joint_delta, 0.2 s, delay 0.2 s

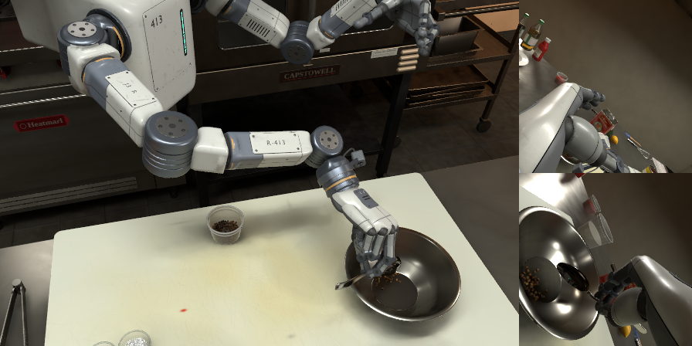R joints 79 23 -94 70 20 -75 66, 645 -193 107, 24 -49 -84, 94 -11 33, 0, tips 15 40 124, 23 52 125, 6 52 125, -11 43 56, -22 42 51. L joints 51 21 0 90 85 -73 46, 530 82 392, -10 -99 -13, -99 12 -11, 96, tips 15 12 123, 21 -106 124, 4 -106 125, -13 -107 122, -28 -104 102. Torso joints 664. Camera 718 -714 785, -35 64 -69, 87 50 1

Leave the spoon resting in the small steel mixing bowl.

R509515469521485528505500t501518493i499492497m500493496r500500500l501500501
